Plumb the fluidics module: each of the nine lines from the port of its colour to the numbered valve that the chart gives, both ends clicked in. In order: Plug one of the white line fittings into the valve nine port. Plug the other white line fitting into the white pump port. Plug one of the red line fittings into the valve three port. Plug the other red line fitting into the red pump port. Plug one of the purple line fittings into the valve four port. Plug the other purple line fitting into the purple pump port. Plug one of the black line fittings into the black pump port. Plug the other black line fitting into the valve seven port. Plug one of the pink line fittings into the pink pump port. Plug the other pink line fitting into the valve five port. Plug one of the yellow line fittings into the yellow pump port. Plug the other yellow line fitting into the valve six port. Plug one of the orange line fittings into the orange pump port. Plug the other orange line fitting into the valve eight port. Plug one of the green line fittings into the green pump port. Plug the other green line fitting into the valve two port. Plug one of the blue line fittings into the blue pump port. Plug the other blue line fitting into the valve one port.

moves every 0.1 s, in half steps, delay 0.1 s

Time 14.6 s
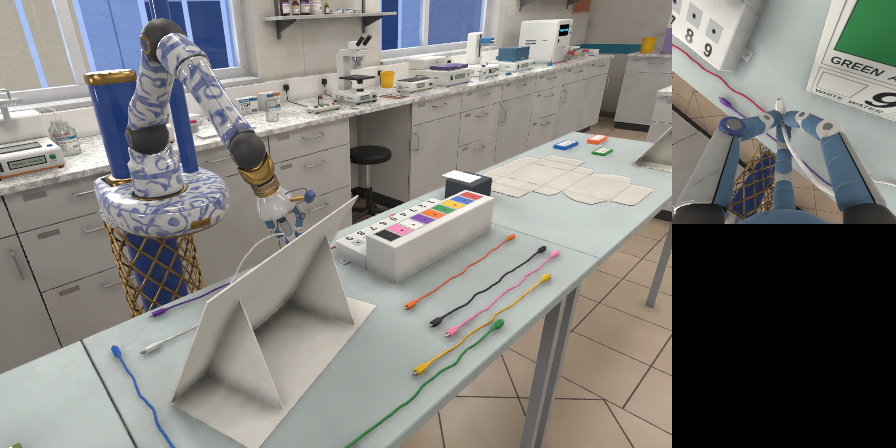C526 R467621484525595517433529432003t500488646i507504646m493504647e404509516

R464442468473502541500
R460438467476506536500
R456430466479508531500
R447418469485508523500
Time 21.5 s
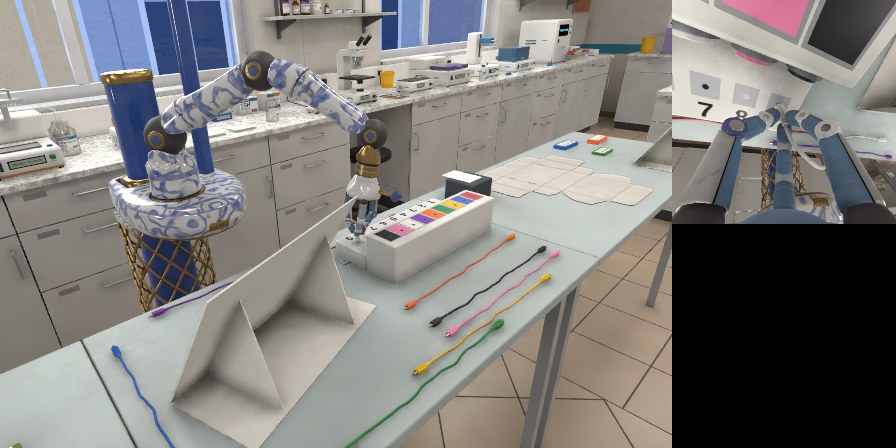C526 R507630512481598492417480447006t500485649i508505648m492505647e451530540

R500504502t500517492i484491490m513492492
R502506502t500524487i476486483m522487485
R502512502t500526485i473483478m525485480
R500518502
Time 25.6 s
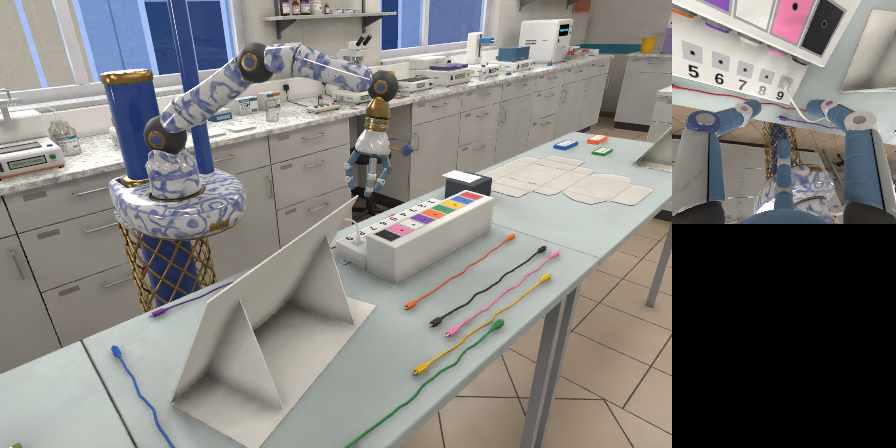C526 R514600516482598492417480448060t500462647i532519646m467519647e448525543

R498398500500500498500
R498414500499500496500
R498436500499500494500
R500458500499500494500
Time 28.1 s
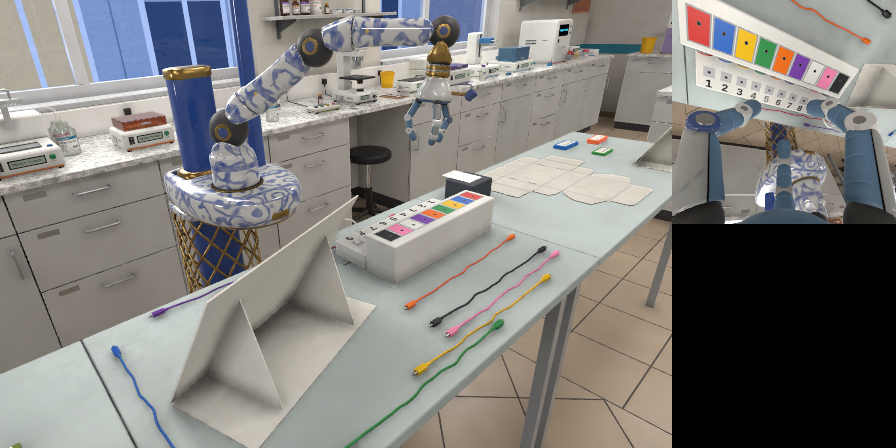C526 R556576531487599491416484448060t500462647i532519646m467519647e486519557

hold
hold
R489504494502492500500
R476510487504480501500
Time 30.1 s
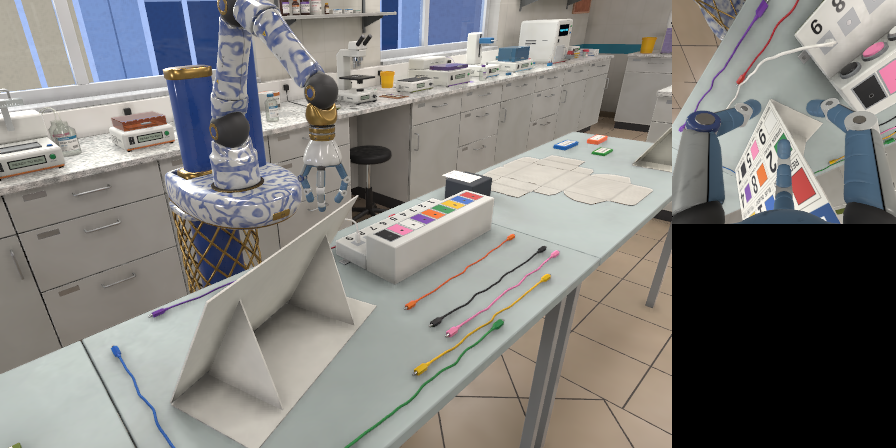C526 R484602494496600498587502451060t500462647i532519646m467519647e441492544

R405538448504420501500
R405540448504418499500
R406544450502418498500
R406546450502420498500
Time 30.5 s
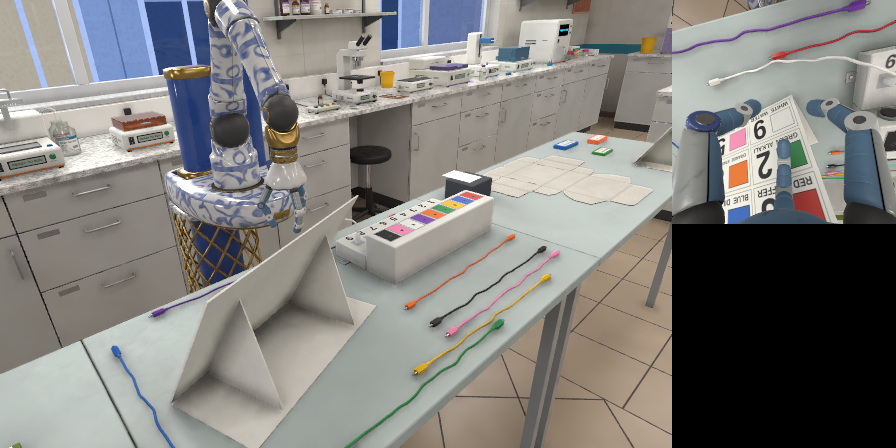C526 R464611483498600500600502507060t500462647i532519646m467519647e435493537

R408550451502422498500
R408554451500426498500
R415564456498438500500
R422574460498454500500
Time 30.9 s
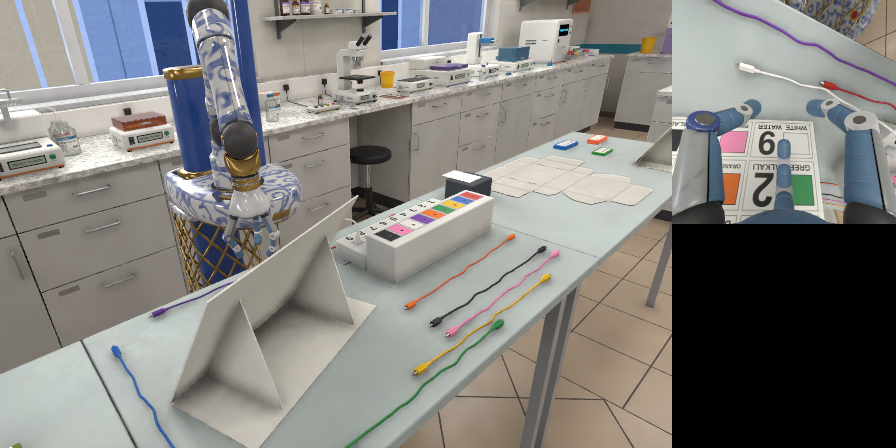C526 R445622473501600501581499558060t500462647i532519646m467519647e427498525

R439576467500472500500
R456572477500486500500
R476554487
R489536496
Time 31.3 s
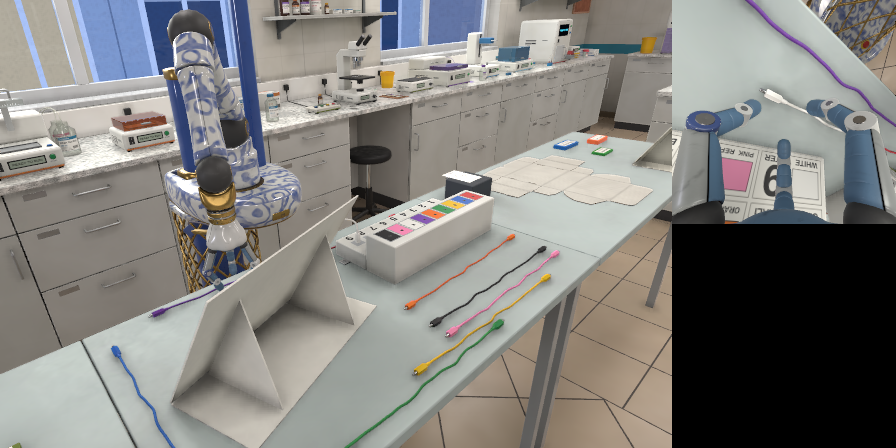C526 R433638468501600502569498572060t500462647i532519646m467519647e420507512

R498518500
R500506500
hold
hold
Rt500495500i491495500m508495500
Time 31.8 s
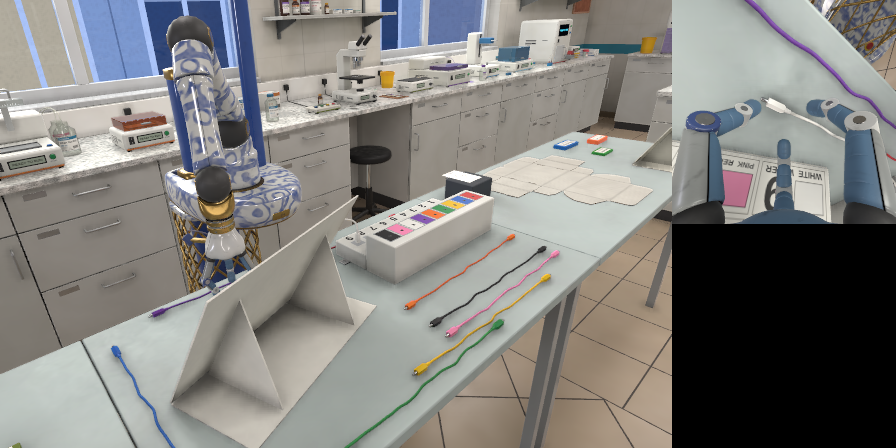C526 R432641467501600502570498572060t500462647i532519646m467519647e420509508

Ri493496502m507496502
Ri493496502m507496502
Ri492496501m508495501
Ri490494499m510494499
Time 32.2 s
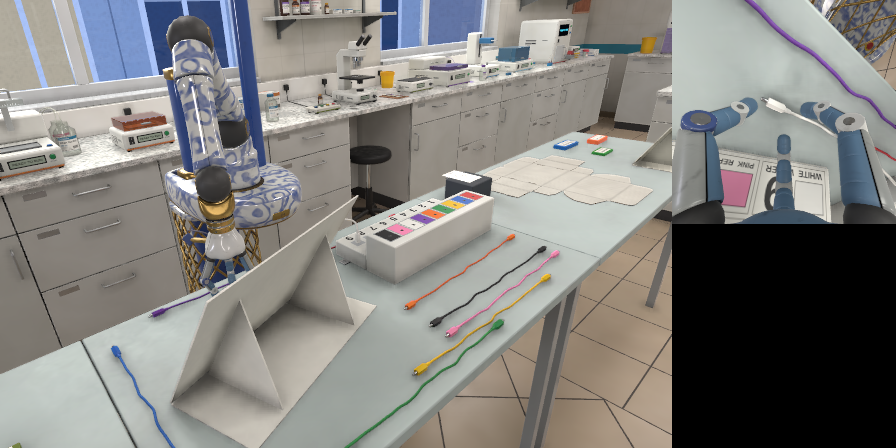C526 R432641467501600501570498572052t500458647i525515648m474515648e420509508

Ri490494498m511494498
Ri492495499
Rm505497499
Ri498499500
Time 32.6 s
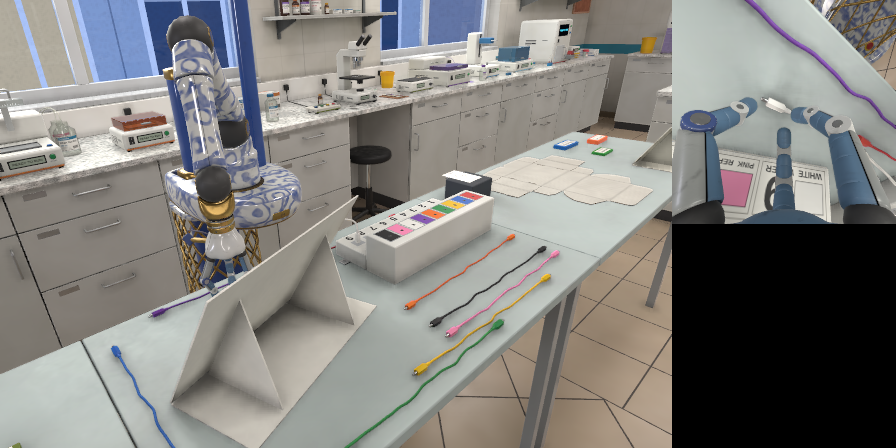C526 R432641467501600501570498572035t500457647i515508647m485509647e420509509

hold
hold
R507510507500498500500
R513520515
R510522512502498500500
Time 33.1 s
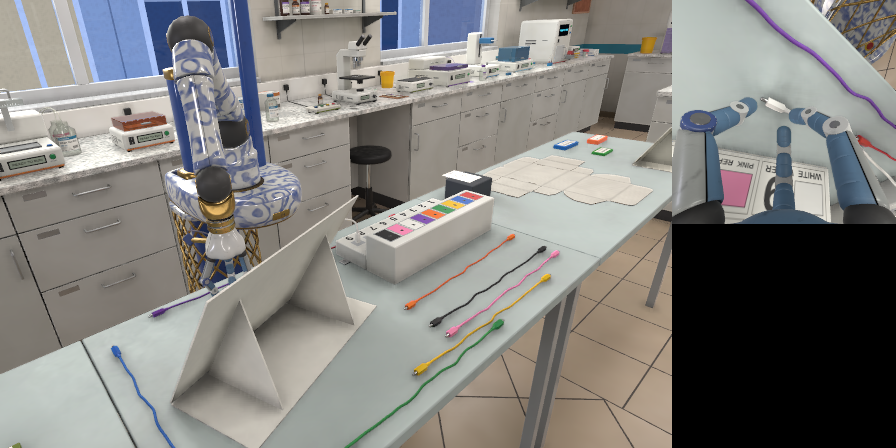C526 R433642468501600501569498572033t500457647i513508647m487508647e420510508

R503518505
R500516500
R500514500
R500510500
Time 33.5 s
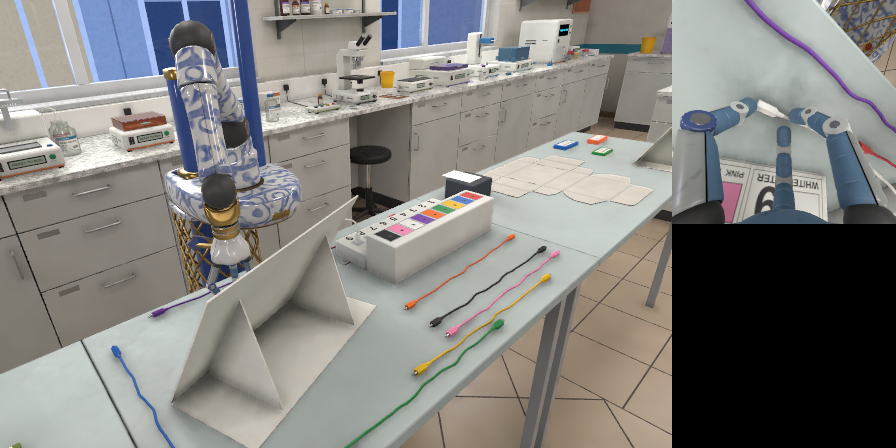C526 R434646469501600502569498573033t500457647i513508647m487508647e422512506

R500508500
R500508500
Rt500502500
Rt500503500
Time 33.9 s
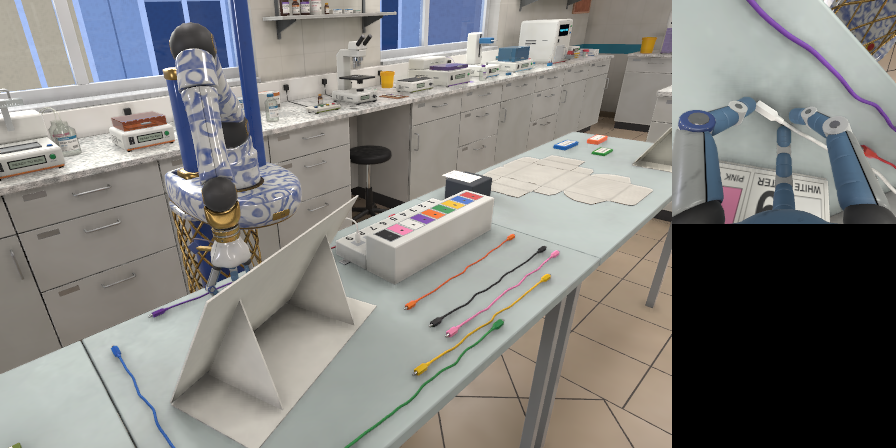C526 R434647469501600502569498573034t500456647i513508647m487508647e422513505

hold
R500498500
R500488500
R502480502t500499500
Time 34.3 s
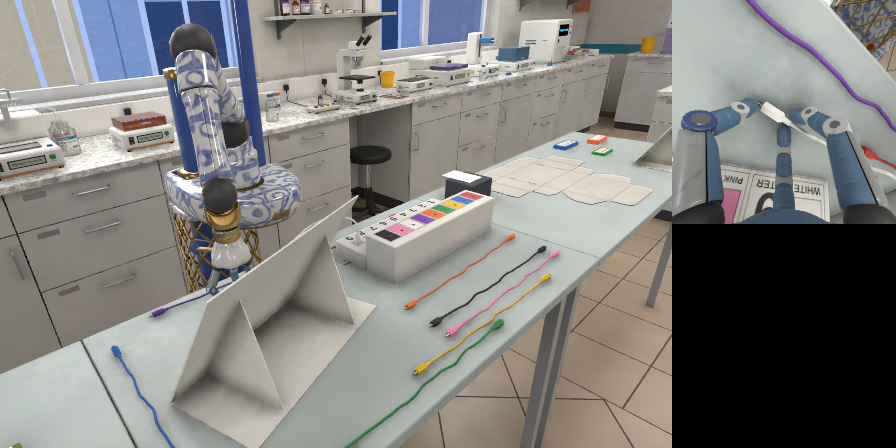C526 R434648469501600502569498573032t500458647i513508647m487508647e422513505

R500480510500494500500
R501486516500488500500t500498500
R500498512500490500500t500499500
R501510504
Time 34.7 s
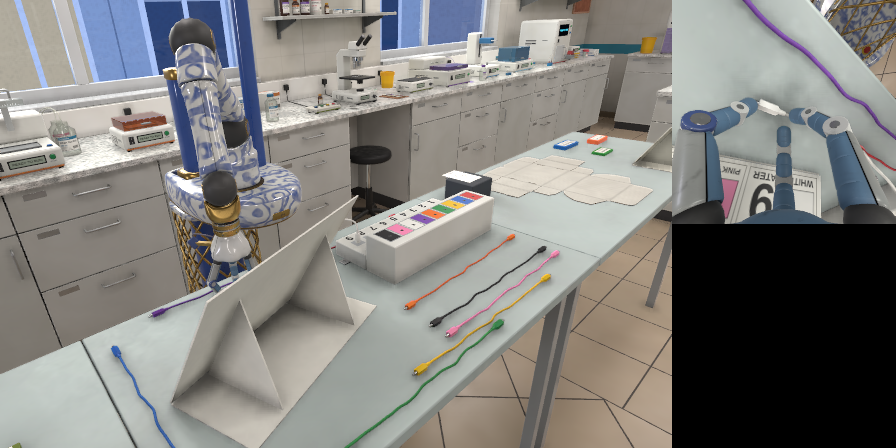C526 R434644471501600502566498575033t500458647i513508647m487508647e421510508

R500514498
R500514500
R500510502
R500510502
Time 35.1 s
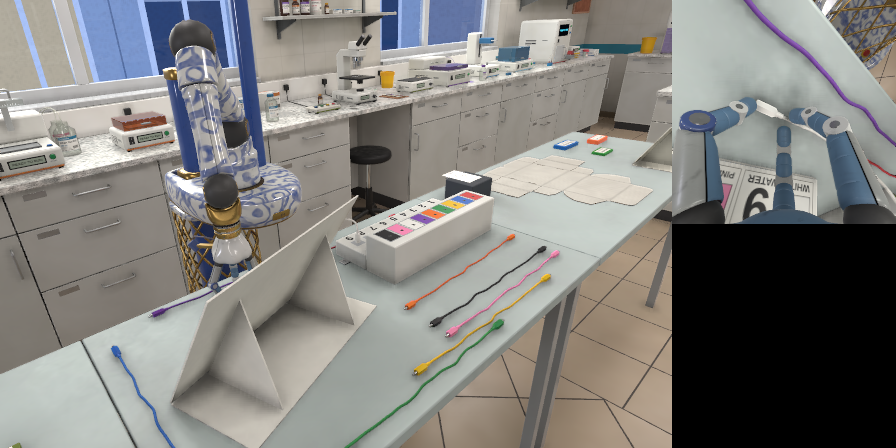C526 R434646471501600502564498577034t500456647i513508647m487508647e422512506

Rt500501500
Rt500503500
Rt500503500
Rt500503500
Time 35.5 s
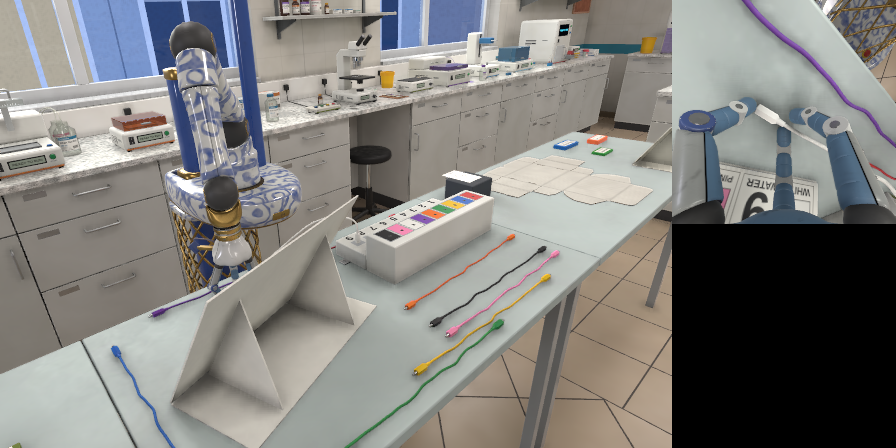C526 R434648471500600502564498577033t500457647i513508647m487508647e422512506

hold
Rt500501500
Rt500498500
Rt500497500i494496500m506496500
Rt500495500
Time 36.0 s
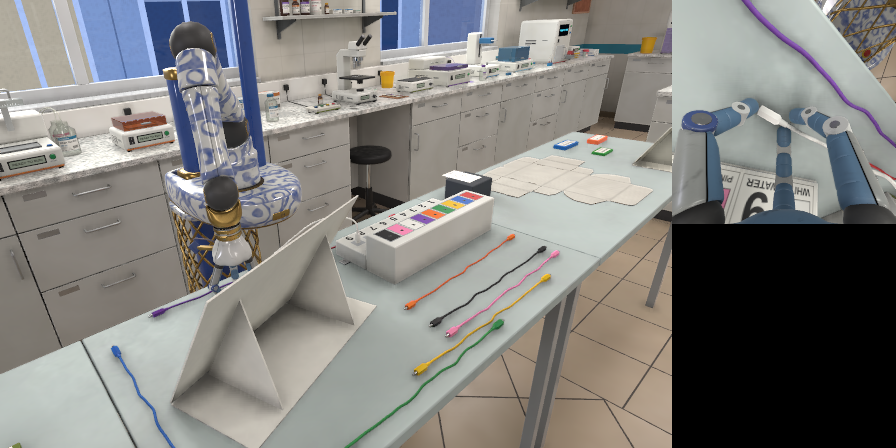C526 R434648471500600502564498577032t500459647i513508647m487508647e422512506

Rt500496500
Rt500498500
Rt500501500m501500500
Rt500502500
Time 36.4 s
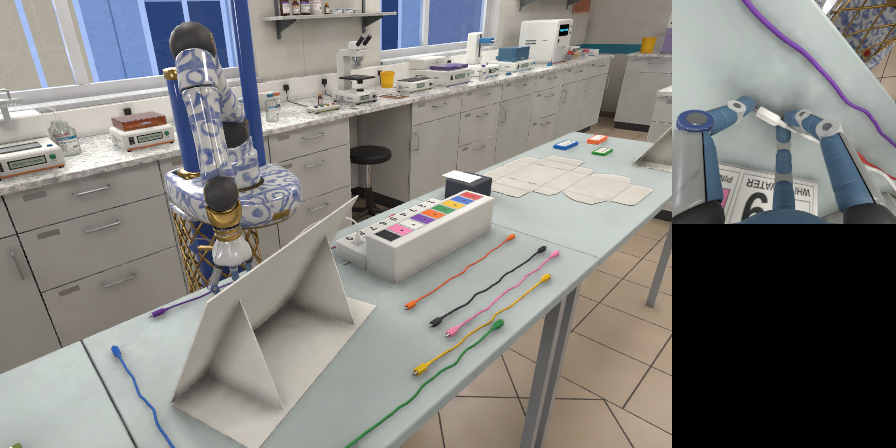C526 R434648472501600502564498577027t500454647i508504647m492504647e422512505

Rt500502500
Rt500502500
hold
hold
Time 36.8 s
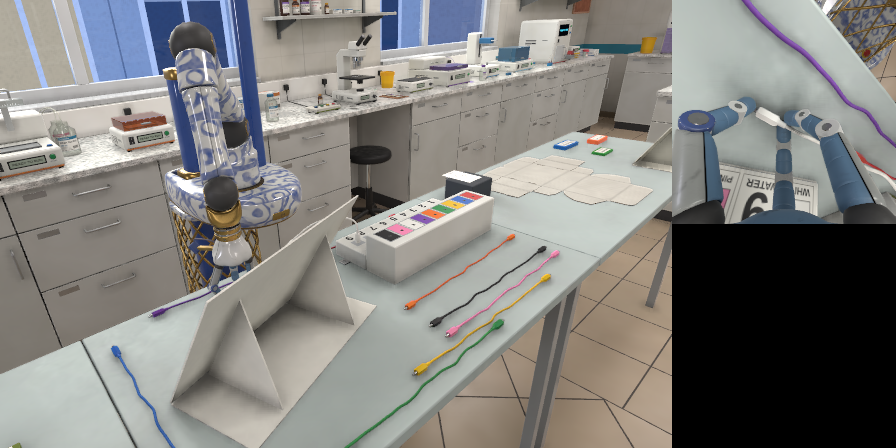C526 R434648472501600502564498577025t500456647i508504647m492504647e422512505

R503500505483500515500
R508500510466500528500
R514496513461500531500i499500500
R512496511463500529500m501500500
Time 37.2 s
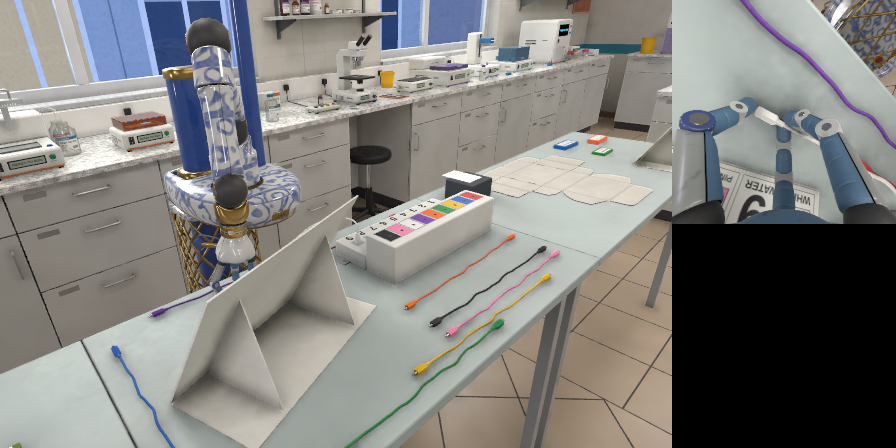C526 R434648472491599491564513576024t500457647i508503647m493504647e435511509

R509496508463500529500i498501499
R509494508460500535500i499501499
R509490508455500540500
R507486504456498536500
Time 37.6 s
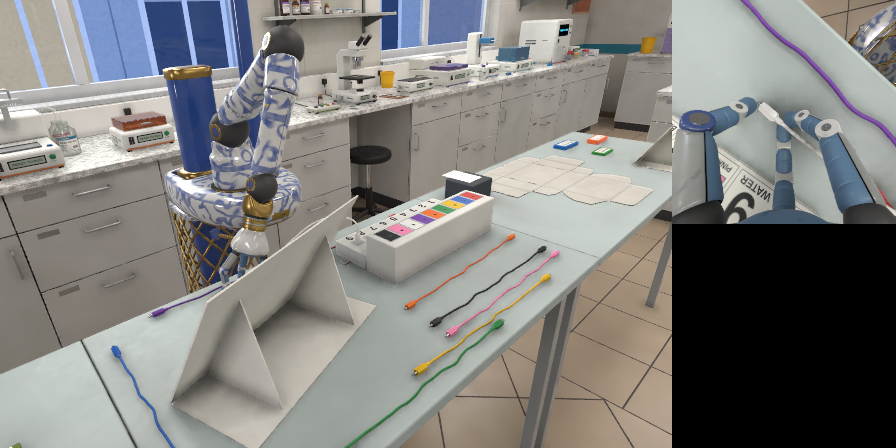C526 R435647474471590467558544569024t500457647i507504646m493504647e474519528

R505486503461498529500
R504490501473500521500
R502494500
Ri500499500
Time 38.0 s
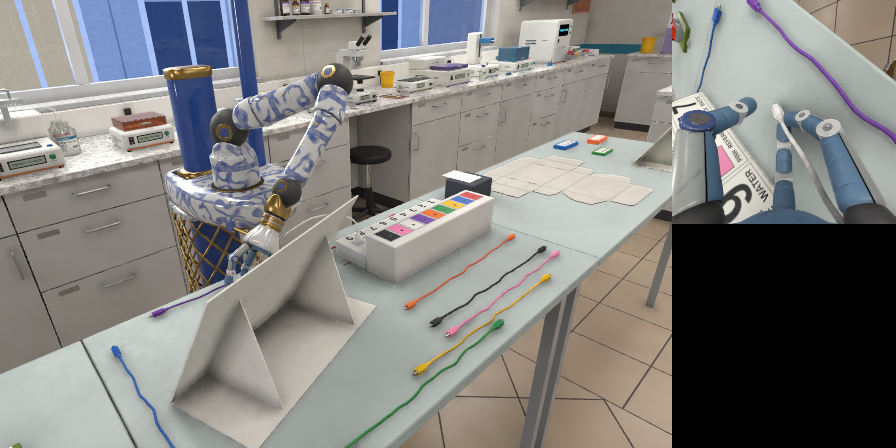C526 R436644473454570446545571554024t500457647i507505646m493504647e498542555

hold
hold
Rt500507501
Rt500504503i499500500
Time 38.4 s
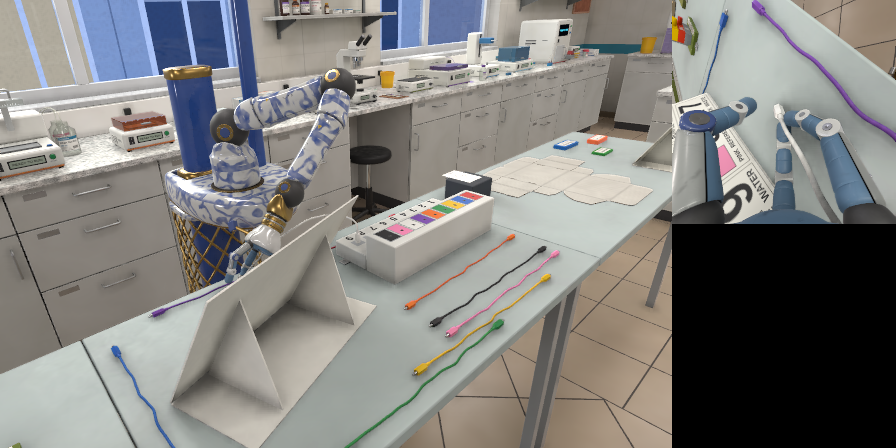C526 R436643473453569445544573553024t500457647i508504647m493504647e499544556

Rt500504503
Rt500505502
Rt500508501
Rt500509500
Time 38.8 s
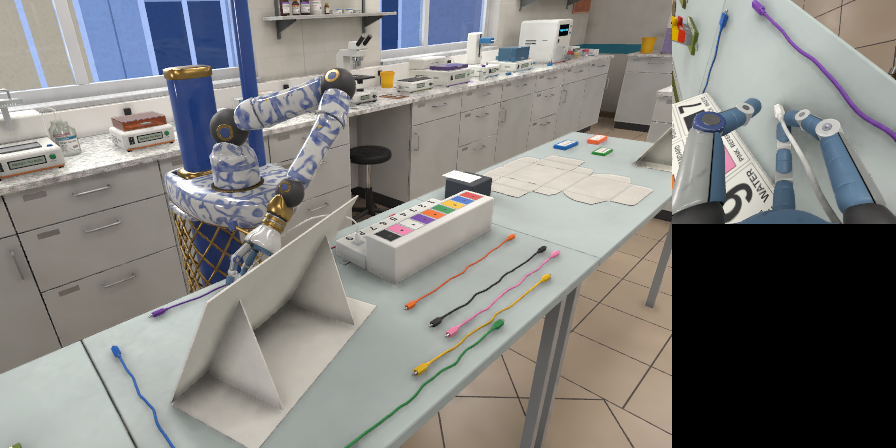C526 R436643473453569445544573553020t500463650i508504647m493504647e499544556

Rt500510500
Rt500511499
Rt500511499
Rt500511498
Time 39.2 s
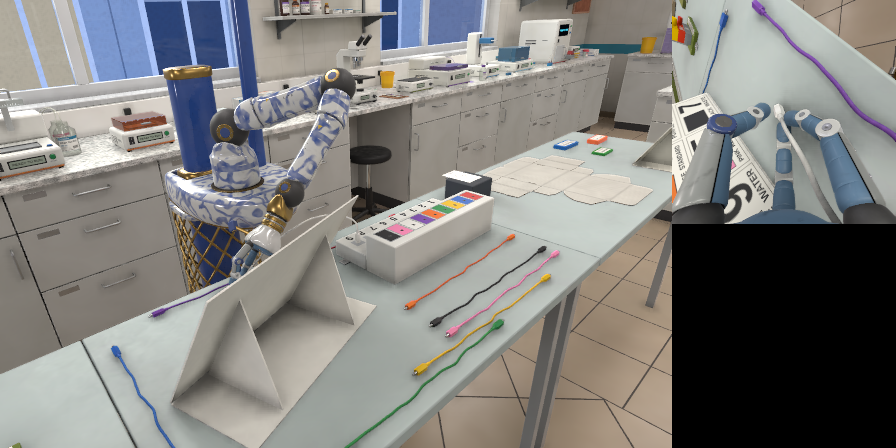C526 R436643473453569445544573553012t500475650i508504647m493504647e499544556

Rt500509498
Rt500506498
hold
R500494500t500503499
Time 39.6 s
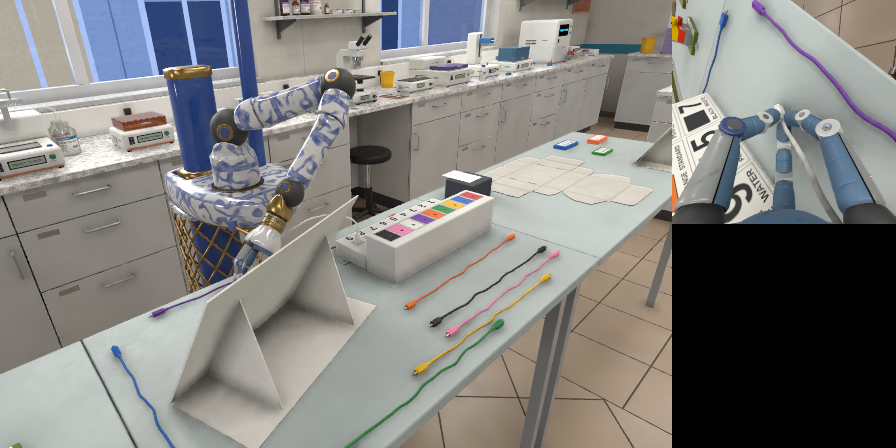C526 R436643473453569445544573553004t500486648i507505647m493504647e499544556

R500488500t500504498
R504478501502498500500t500505497m500500499
R510468502508496502500t500505497i499498500
R521454506516492501500i499497499
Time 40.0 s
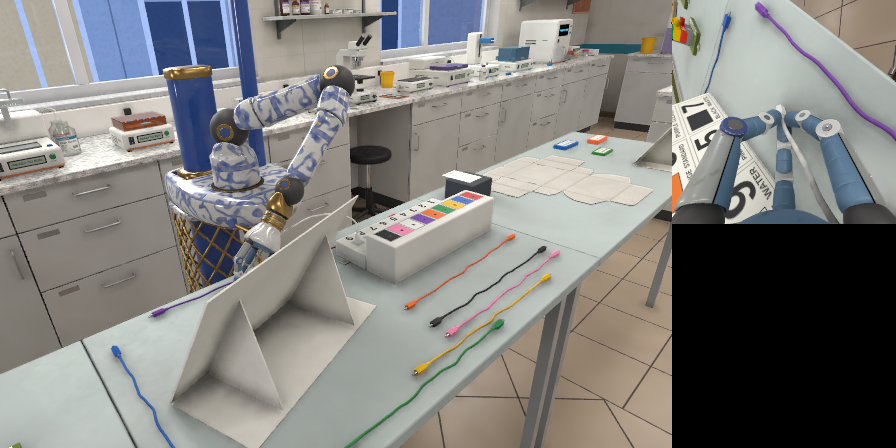C526 R436641473453569445544572554003t500488647i507505647m493504647e498541557

R535442509526488501500i499495499m500499499
R554432515537480499500t500503499i499494498m501498499
R567428520543476499500t500502499i499493497
R578422520547472497500t500501500m502498500
